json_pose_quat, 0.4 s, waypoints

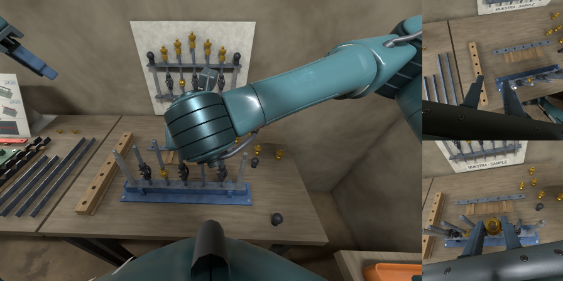R 396 24 308, 72 6 -70, 10 -99 2, 30. L 488 375 422, 39 -19 -90, -44 -90 0, 33. Base. Head 0 43. Camera 112 0 561, 73 0 -69, 0 -100 0
{"right": {"position": [0.396, 0.024, 0.308], "rotation": [0.013, -0.919, -0.051, -0.390], "gripper": 0.030}, "left": {"position": [0.488, 0.375, 0.422], "rotation": [0.049, 0.949, -0.223, 0.217], "gripper": 0.033}, "base": [0.000, 0.000, 0.000], "head": [-0.002, 0.755]}

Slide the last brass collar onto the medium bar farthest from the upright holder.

{"right": {"position": [0.420, 0.026, 0.301], "rotation": [0.014, -0.919, -0.051, -0.391], "gripper": 0.000}}
